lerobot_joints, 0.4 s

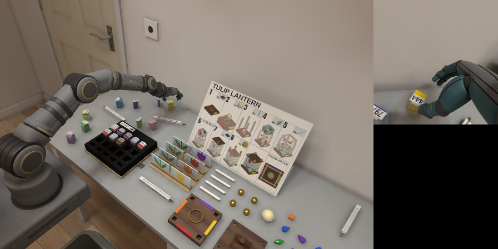R joints -10 63 -12 56 -16 14 69, 748 36 884, 34 29 -89, 79 -61 11, 50, tips 13 8 104, 18 70 105, 4 71 105. Torso joints 547. Base. Camera -56 -651 1627, 61 45 -65, 62 -78 5
{"j1.pos": -9.9, "j2.pos": 63.4, "j3.pos": -12.0, "j4.pos": 56.4, "j5.pos": -16.4, "j6.pos": 13.7, "j7.pos": 68.8, "grip.pos": 62, "thumb_x.pos": 12.8, "thumb_y.pos": 7.9, "thumb_z.pos": 104.4, "index_x.pos": 17.7, "index_y.pos": 70.4, "index_z.pos": 105.4, "middle_x.pos": 3.8, "middle_y.pos": 70.7, "middle_z.pos": 104.9, "t1.pos": 546.8, "forward.pos": 0.0, "left.pos": 0.0, "turn_left.pos": 0.0}

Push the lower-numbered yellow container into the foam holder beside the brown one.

{"j1.pos": -12.3, "j2.pos": 70.1, "j3.pos": -15.6, "j4.pos": 51.1, "j5.pos": -15.6, "j6.pos": 13.0, "j7.pos": 72.8, "grip.pos": 48, "thumb_x.pos": 12.8, "thumb_y.pos": 14.1, "thumb_z.pos": 104.4, "index_x.pos": 17.7, "index_y.pos": 63.9, "index_z.pos": 105.4, "middle_x.pos": 3.8, "middle_y.pos": 64.8, "middle_z.pos": 104.9, "t1.pos": 546.8, "forward.pos": 0.0, "left.pos": 0.0, "turn_left.pos": 0.0}
